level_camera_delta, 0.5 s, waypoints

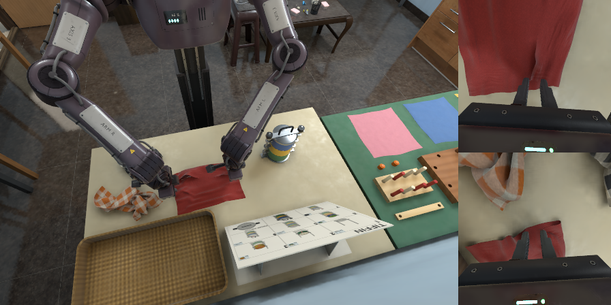R -218 821 323, 5 97 22, -24 -20 95, 20. L 14 817 388, -5 98 20, -23 -20 95, 20. Base. Camera 844, 1 86 51, 100 -1 0

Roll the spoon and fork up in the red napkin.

R504488487477500494503 L504490482478500494503 B500500500
